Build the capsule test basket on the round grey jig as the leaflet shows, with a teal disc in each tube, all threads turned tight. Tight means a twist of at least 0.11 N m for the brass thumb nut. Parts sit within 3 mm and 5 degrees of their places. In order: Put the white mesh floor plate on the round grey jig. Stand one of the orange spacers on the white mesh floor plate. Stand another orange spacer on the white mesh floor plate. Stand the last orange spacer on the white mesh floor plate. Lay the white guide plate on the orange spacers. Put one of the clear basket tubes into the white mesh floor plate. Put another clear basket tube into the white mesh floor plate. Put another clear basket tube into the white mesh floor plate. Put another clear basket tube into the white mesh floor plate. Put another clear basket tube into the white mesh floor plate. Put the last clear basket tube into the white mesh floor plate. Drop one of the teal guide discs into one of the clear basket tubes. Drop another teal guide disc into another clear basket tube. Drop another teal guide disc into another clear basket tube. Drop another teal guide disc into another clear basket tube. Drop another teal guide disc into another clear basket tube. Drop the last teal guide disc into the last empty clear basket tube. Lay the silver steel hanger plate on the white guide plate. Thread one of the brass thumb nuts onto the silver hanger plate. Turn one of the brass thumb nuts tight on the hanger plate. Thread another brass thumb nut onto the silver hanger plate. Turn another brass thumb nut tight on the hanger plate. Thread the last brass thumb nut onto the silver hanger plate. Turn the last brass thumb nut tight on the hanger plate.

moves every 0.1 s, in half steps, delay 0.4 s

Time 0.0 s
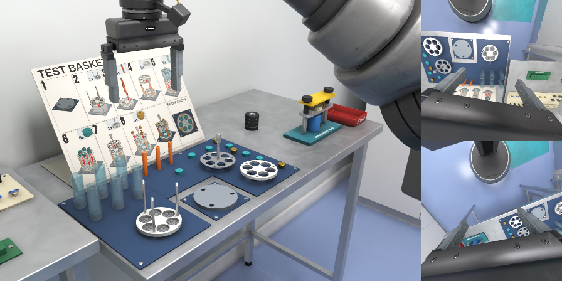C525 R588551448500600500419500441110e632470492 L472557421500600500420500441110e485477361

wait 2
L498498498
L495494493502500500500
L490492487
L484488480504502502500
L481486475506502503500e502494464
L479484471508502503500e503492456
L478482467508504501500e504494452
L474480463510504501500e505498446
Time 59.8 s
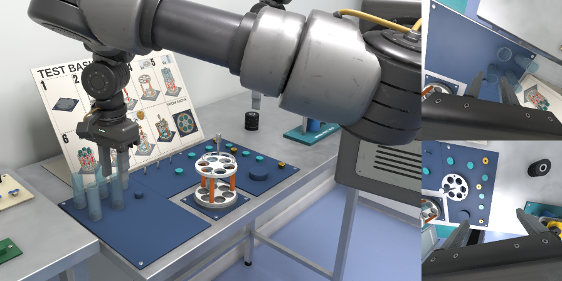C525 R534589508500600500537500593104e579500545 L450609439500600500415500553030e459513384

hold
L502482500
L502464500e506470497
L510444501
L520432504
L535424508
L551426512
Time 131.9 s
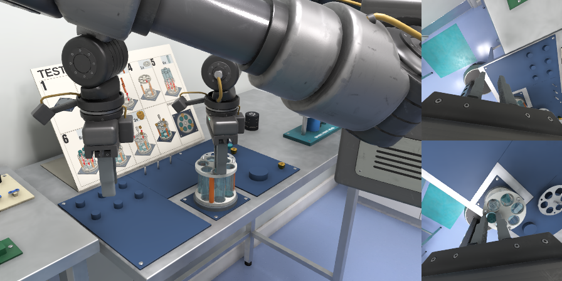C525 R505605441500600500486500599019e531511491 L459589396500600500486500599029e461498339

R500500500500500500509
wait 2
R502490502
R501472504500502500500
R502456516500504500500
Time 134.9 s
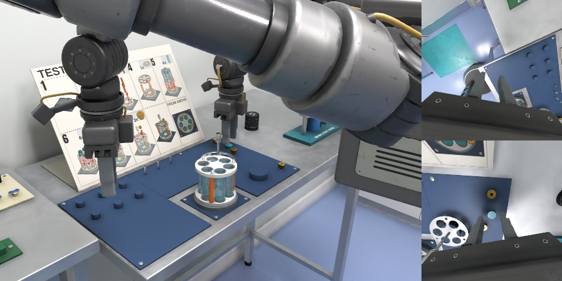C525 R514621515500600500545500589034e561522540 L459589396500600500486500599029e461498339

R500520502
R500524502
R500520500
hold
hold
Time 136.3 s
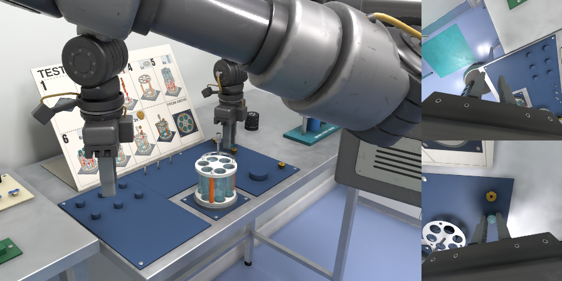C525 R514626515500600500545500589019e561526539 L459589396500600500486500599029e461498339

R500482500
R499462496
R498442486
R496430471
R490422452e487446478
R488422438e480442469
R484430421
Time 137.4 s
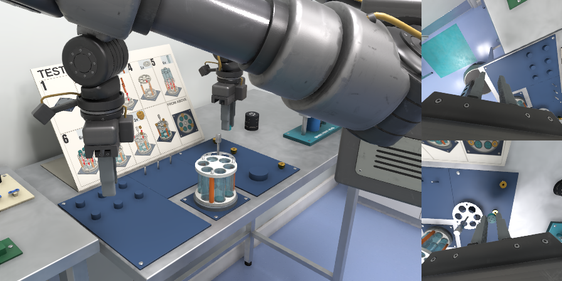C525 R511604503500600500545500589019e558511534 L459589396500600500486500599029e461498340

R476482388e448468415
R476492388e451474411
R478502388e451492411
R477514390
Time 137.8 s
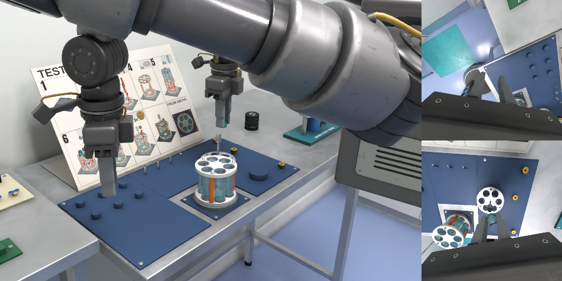C525 R507597485500600500545500589019e551507525 L459589396500600500486500599029e461498340

R479524397
R483528413
R486526432
R490522452
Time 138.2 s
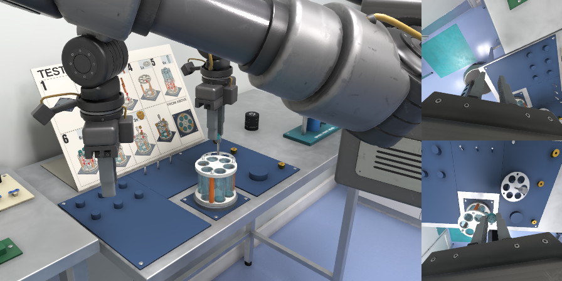C525 R502596460500600500545500589019e538503503 L459589396500600500486500599029e461498340

R494516471
R498508486
hold
hold
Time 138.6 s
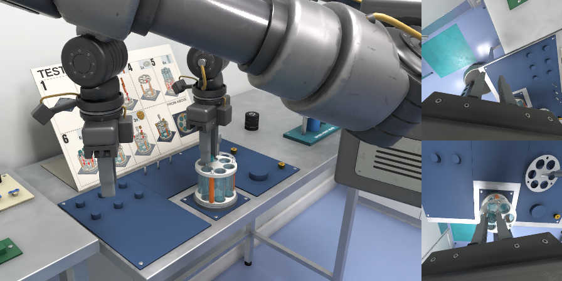C525 R499601446500600500545500589019e533508493 L459589396500600500486500599029e461498340

hold
R500502500
R500504500
R500506500
R500506502
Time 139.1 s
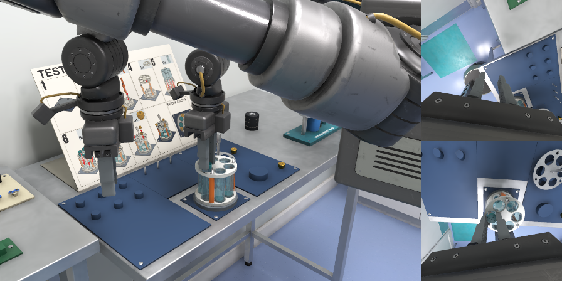C525 R499603443500600500545500589019e531510489 L459589396500600500486500599029e461498340

R500506502
R500506500
hold
hold
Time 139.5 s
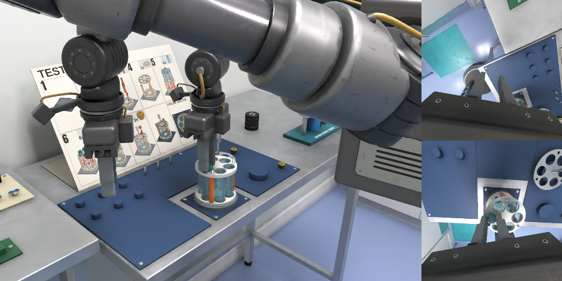C525 R498604443500600500545500589019e531510489 L459589396500600500486500599029e461498339

R502500500
hold
hold
R500500500500500500510
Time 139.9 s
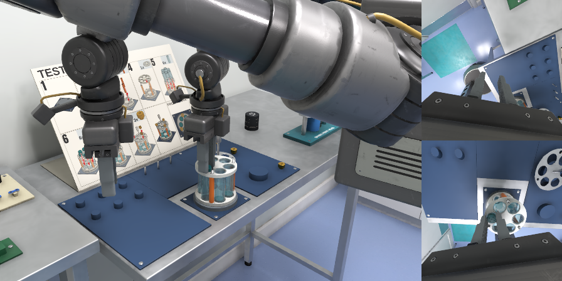C525 R499605443500600500545500589019e531511489 L459589396500600500486500599029e461498339

R500500500500500500509
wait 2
R502490502
R501474506
R502460516
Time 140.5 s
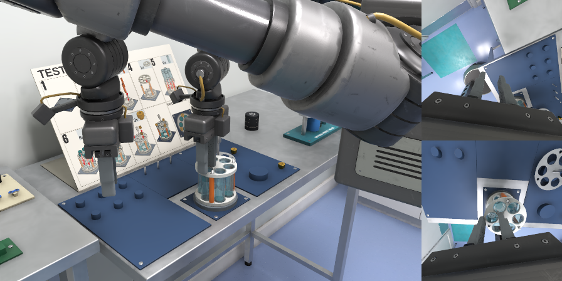C525 R498605443500600500545500589028e531511489 L459589396500600500486500599029e461498339

R506454533
R509458554500500500503
R511464572
R513478588
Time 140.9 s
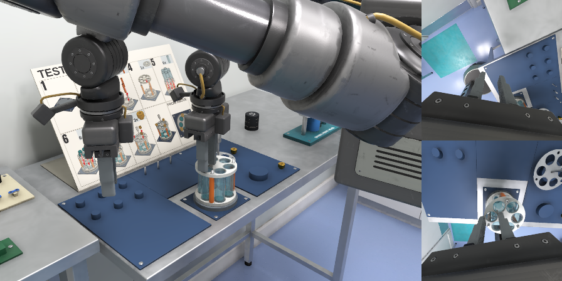C525 R499602444500600500545500589028e532508491 L459589396500600500486500599029e461498339

R516494601e539486575
R519512607e541496576
R517522607
R516526599
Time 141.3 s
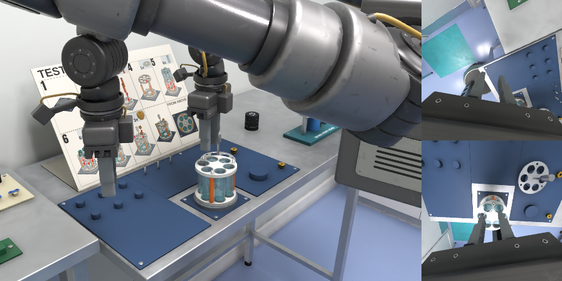C525 R500594455500600500545500589031e538503502 L459589396500600500486500599029e461498339

R514524580500500500503
R511520560
R507516541
R503508523
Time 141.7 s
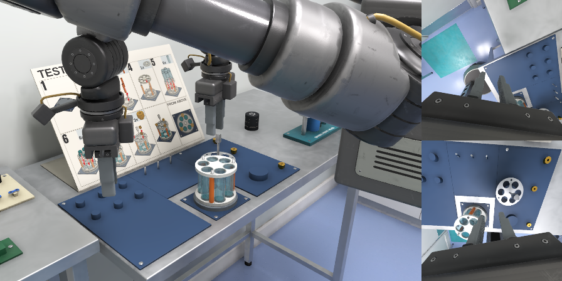C525 R503595474500600500545500589031e544502513 L459589396500600500486500599029e461498339

R501504510
hold
hold
hold
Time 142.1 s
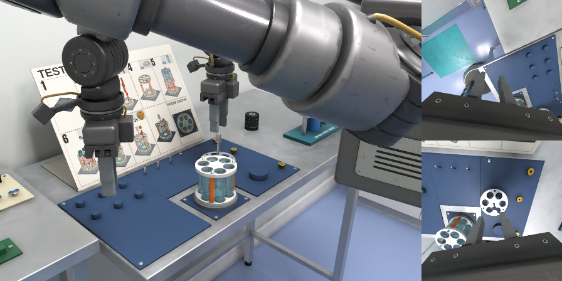C525 R505600487500600500545500589034e549505522 L459589396500600500486500599029e461498339

R500516500
R500534500
R500544500
R500538502
R500524500
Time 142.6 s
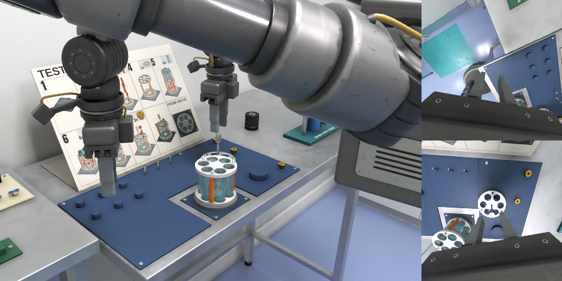C525 R505600488500600500545500589034e549506523 L459589396500600500486500599029e461498339

hold
hold
R502500500500500500475
hold
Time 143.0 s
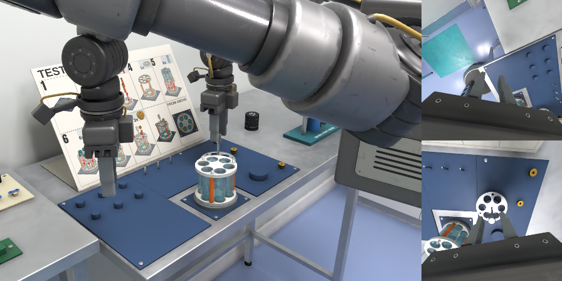C525 R505608488500600500545500589034e548512523 L459589396500600500486500599029e461498339

hold
hold
hold
hold
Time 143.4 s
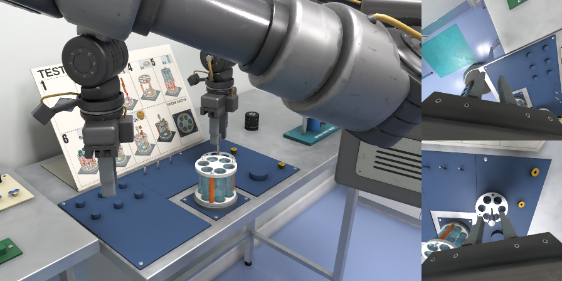C525 R505609488500600500545500589034e548512523 L459589396500600500486500599029e461498339

hold
R500500500500500500495
hold
hold
hold
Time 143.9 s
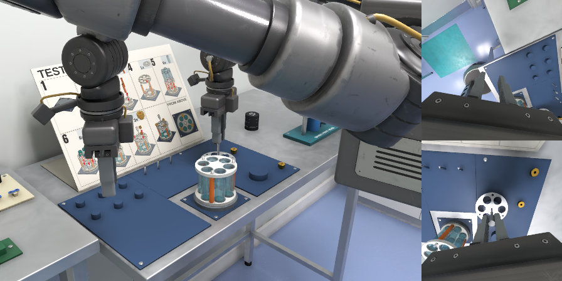C525 R505609488500600500545500589014e548512523 L459589396500600500486500599029e461498339

hold
R500482496
R499462492
R498442482
R500430470
R500422452e498442468
R498422437
R496434421
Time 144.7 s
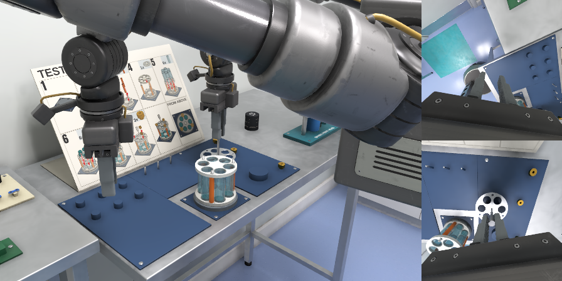C525 R505604487500600500545500589014e548510523 L459589396500600500486500599029e461498339

R495452409
R494474401
R494494399
R495508411
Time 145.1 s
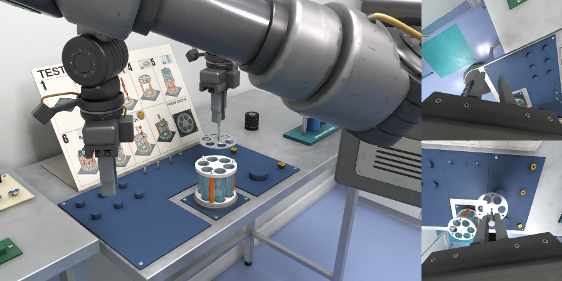C525 R505589477500600500545500589014e548499517 L459589396500600500486500599029e461498339

R496514431
R498514453
R500512470
R502508484
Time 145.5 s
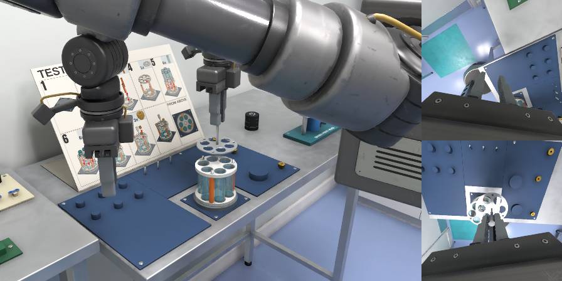C525 R504586456500600500545500589014e540496501 L459589396500600500486500599029e461498340

hold
hold
R500498502
hold
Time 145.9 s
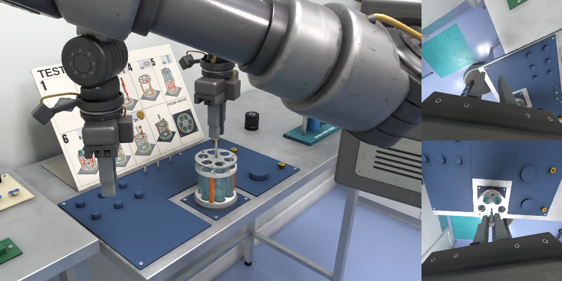C525 R503588448500600500545500589014e537498496 L459589396500600500486500599029e461498339

R500500502
R500502500
R500506500
R500506500
R500508500
R500508500
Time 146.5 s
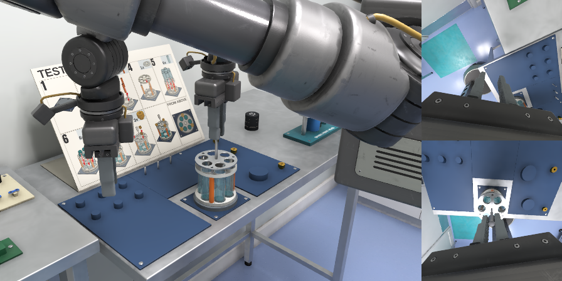C525 R503588448500600500545500589014e537499496 L459589396500600500486500599029e461498339

R502508500
R502506500
R500504500
R500502500
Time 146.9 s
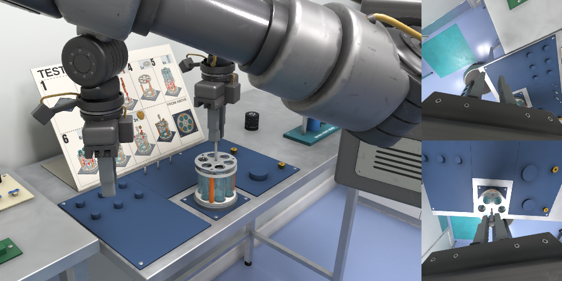C525 R503589448500600500545500589014e536500496 L459589396500600500486500599029e461498339

hold
hold
R500502500500500500513
hold
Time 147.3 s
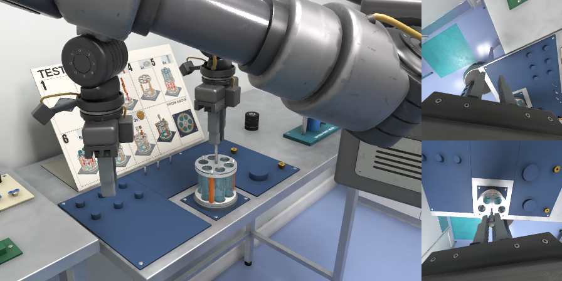C525 R503591448500600500545500589014e536501496 L459589396500600500486500599029e461498339

hold
R500500500
R500490500
R502472500
R502452502e514462498
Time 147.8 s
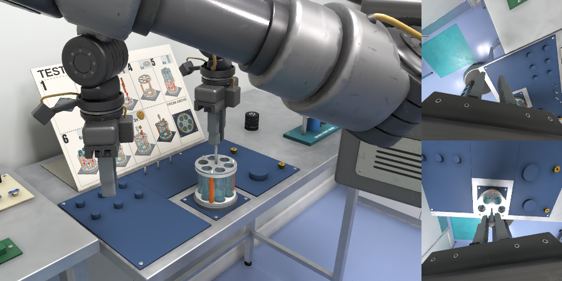C525 R503591448500600500545500589022e536501496 L459589396500600500486500599029e461498339

R501434504500496500500e522448499
R504428515500490500500e528446505
R506432529500484500500e537440513
R510452546500478500500e542442521
